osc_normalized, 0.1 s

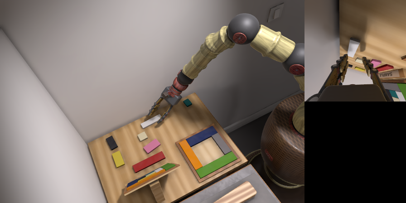R 656 -384 66, 70 11 -71, -39 88 -25, 50. Base. Camera 760 414 1239, -8 -61 -79, -94 31 -14

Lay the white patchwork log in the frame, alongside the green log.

[0.035, -0.039, -0.014, 0.056, -0.032, -0.020, 0.24, 0.000, 0.000, 0.000]
